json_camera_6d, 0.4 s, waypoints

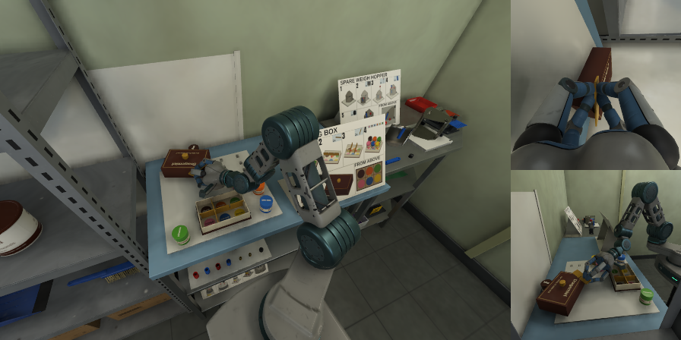R -237 8 833, -80 -12 59, 18 -98 4, 6, tips 0 -12 157, 12 0 157, 0 13 157, -12 0 157. Base. Camera 672, 1 -70 -71
{"arm": {"position": [-0.237, 0.008, 0.833], "rotation": [-0.576, -0.139, -0.806, 0.181, -0.983, 0.040], "gripper": 0.006, "thumb": [0.000, -0.012, 0.157], "index": [0.012, 0.000, 0.157], "middle": [0.000, 0.013, 0.157], "ring": [-0.012, 0.000, 0.157]}, "base": [0.000, 0.000, 0.000]}

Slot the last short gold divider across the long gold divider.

{"arm": {"position": [-0.237, 0.005, 0.830], "rotation": [-0.576, -0.140, -0.805, 0.181, -0.983, 0.041], "gripper": 0.000, "thumb": [0.000, -0.001, 0.151], "index": [-0.005, 0.000, 0.147], "middle": [0.000, -0.005, 0.147], "ring": [0.005, 0.000, 0.147]}, "base": [0.000, 0.000, 0.000]}
